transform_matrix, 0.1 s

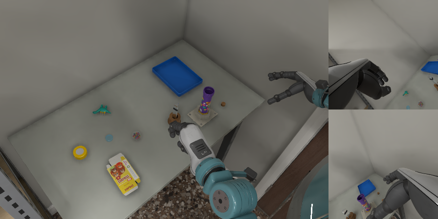R 304 -347 273, 78 27 -57, 29 -96 -6, 96, tips 15 -12 123, 21 106 124, 4 106 125. L 443 6 319, 54 -29 -79, -69 37 -62, 13, tips 15 -33 124, 21 -61 125, 4 -61 125. Base. Camera 301 375 940, 28 -54 -79, -85 -53 6
right matrix: 0.562 0.287 0.776 0.304 0.115 -0.956 0.271 -0.347 0.819 -0.063 -0.570 0.273; gripper: 0.096; thumb: 0.015 -0.012 0.123; index: 0.021 0.106 0.124; middle: 0.004 0.106 0.125
left matrix: -0.472 -0.693 0.544 0.443 -0.881 0.371 -0.293 0.006 0.001 -0.618 -0.786 0.319; gripper: 0.013; thumb: 0.015 -0.033 0.124; index: 0.021 -0.061 0.125; middle: 0.004 -0.061 0.125
base: 0.000 0.000 0.000

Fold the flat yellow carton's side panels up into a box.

right matrix: 0.565 0.287 0.774 0.307 0.116 -0.956 0.270 -0.345 0.817 -0.063 -0.573 0.273
left matrix: -0.473 -0.695 0.542 0.446 -0.881 0.370 -0.294 0.007 0.004 -0.616 -0.787 0.317
base: 0.030 0.011 0.030
